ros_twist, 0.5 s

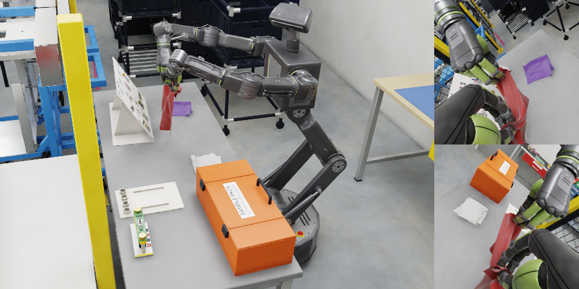R 590 -62 285, 1 0 -100, 6 100 0, 0, tips 16 43 122, 24 58 124, 6 57 124, -10 43 56, -22 42 51. L 588 74 289, 0 -1 -100, -14 99 -1, 0, tips 16 -44 122, 23 -58 125, 7 -56 124, -10 -43 56, -22 -42 51. Base. Camera 911 1927 1257, -23 -80 -55, -97 25 3

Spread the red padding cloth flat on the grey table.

right_twist: {linear: {x: 0.000, y: 0.002, z: 0.000}, angular: {x: 0.00, y: 0.00, z: 0.00}}
right_gripper: {position: 0.000}
right_thumb: {thumb_x: 0.000, thumb_y: 0.000, thumb_z: 0.000}
right_index: {index_x: 0.000, index_y: 0.000, index_z: 0.000}
right_middle: {middle_x: 0.000, middle_y: 0.000, middle_z: 0.000}
right_ring: {ring_x: 0.000, ring_y: 0.000, ring_z: 0.000}
right_little: {little_x: 0.000, little_y: 0.000, little_z: 0.000}
left_twist: {linear: {x: 0.001, y: 0.001, z: 0.000}, angular: {x: 0.00, y: 0.00, z: 0.00}}
left_gripper: {position: 0.000}
left_thumb: {thumb_x: 0.000, thumb_y: 0.000, thumb_z: 0.000}
left_index: {index_x: 0.000, index_y: 0.000, index_z: 0.000}
left_middle: {middle_x: 0.000, middle_y: 0.000, middle_z: 0.000}
left_ring: {ring_x: 0.000, ring_y: 0.000, ring_z: 0.000}
left_little: {little_x: 0.000, little_y: 0.000, little_z: 0.000}
cmd_vel: {linear: {x: 0.000, y: -0.001}, angular: {z: -0.001}}
